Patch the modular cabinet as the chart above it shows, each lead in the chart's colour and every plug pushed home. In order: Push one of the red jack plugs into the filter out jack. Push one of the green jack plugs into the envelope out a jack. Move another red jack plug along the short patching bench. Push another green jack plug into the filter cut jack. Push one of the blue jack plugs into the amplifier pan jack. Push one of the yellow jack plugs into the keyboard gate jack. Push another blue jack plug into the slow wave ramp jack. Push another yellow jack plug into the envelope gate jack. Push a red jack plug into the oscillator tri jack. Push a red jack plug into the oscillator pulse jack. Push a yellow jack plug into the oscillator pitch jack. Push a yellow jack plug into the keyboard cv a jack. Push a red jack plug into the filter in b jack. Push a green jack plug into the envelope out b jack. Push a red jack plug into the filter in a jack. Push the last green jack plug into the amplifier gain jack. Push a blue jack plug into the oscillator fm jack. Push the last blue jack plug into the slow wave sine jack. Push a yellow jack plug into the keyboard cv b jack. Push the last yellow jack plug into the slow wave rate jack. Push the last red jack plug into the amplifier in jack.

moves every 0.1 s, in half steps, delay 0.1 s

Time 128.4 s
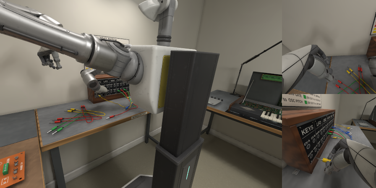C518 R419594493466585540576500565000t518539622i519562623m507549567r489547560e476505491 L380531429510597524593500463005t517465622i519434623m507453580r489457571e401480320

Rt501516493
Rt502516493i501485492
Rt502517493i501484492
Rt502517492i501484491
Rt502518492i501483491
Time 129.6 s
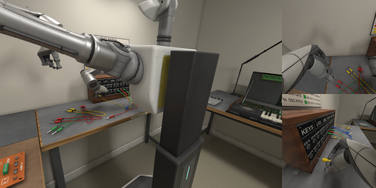C518 R419594493466585540576500565000t518539623i519562623m507549567r489547560e476505491 L380531429510597524593500463005t517465622i519434623m507453580r489457571e401480320

R494498510492504493500
R492498515494504495500
R492498515497502497500
R492498512
R494498510
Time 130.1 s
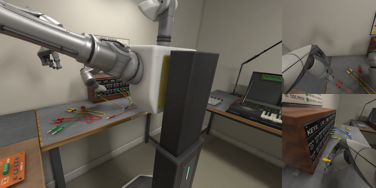C518 R417594496471588537578500563000t518539623i519562623m507549567r489547560e476506492 L380531429510597524593500463005t517465622i519434623m507453580r489457571e401480320

R496498507t503519491
R498498506t503519491
Rt503519491
Rt503518491
Rt503518491
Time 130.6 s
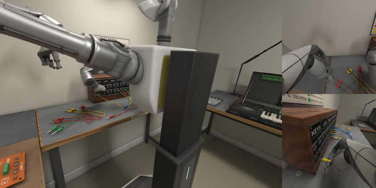C518 R415594498470588537578500563000t518539622i519562623m507549567r489547560e476507491 L380531429510597524593500463005t517465622i519434623m507453580r489457571e401480320

Rt503518492
Rt503518492
Rt503518492
Rt503519492
R499498504t503518492
R494498510t503518491
R492498512t503518491
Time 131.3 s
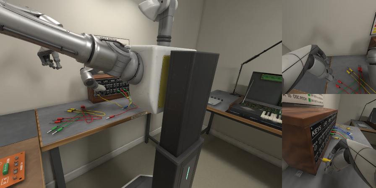C518 R415594498470588537578500563000t518539622i519561623m507549567r489547560e476507491 L380531429510597524593500463005t517465622i519434623m507453580r489457571e401480320

R494498510t502518491
R494496510t503520491i504482489
R494498510t503523490i504479488
R495498509t503525488i505477486
R496498507t504528486i506475483
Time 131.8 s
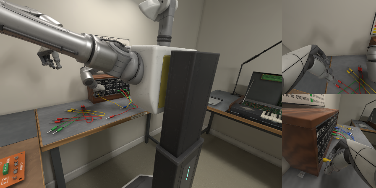C518 R413594500471588537578500563000t518539622i519561623m507549567r489547560e475508491 L380530429510597524593500463005t517465622i519434623m507453580r489457571e401480320

Rt504527486
R498498509t504527486
R496498510t504527486
R495498512t504527486
R494498513t504528486
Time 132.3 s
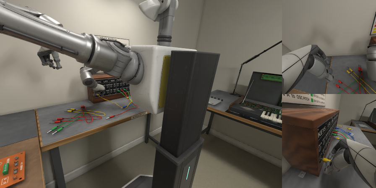C518 R413594501471588537578500563000t518539622i519561623m507549567r489547560e475508491 L380530428510597524593500463005t517465622i519434623m507453580r489457571e401480320

R492498515t504527486
R489498519t504527486
R486498522t503527486
R485498524t503527486
R487498521t503528486
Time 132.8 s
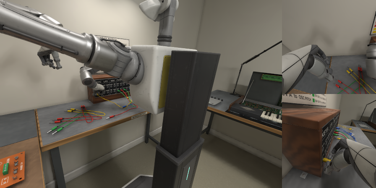C518 R411594503471588537578500563000t518539622i519561623m507549567r489547560e475509490 L380530429510597524593500463005t517465622i519434623m507453580r489457571e400480320

Rt503527486
Rt503527487
Rt503527486
Rt503527486
Rt502521491i504480489
